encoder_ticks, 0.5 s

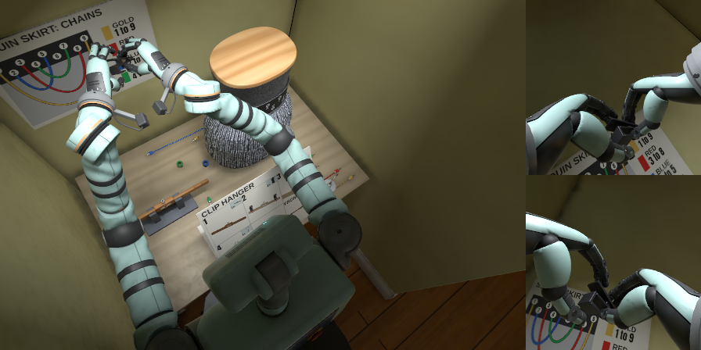R joints 95 28 -22 87 40 -74 84, 669 2 1302, 67 56 -48, 66 -16 73, 7, tips 13 28 104, 17 48 105, 3 47 105. L joints 95 13 5 87 47 -92 47, 651 28 1312, 63 -47 -62, -65 12 -75, 47, tips 12 -9 105, 17 -69 106, 3 -69 105. Torso joints 175. Base. Camera 85 94 1890, 29 -30 -91, -57 -82 9
3131,2370,1794,3039,2505,1207,3007,7,13,28,104,17,48,105,3,47,105,3130,2195,2102,3035,2586,1000,2585,47,12,-9,105,17,-69,106,3,-69,105,175,0,0,2048

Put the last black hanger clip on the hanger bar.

3131,2370,1794,3039,2505,1207,3007,0,14,46,98,17,36,100,4,41,102,3130,2195,2102,3035,2586,1000,2586,30,13,-18,105,17,-59,106,3,-59,105,175,0,0,2048
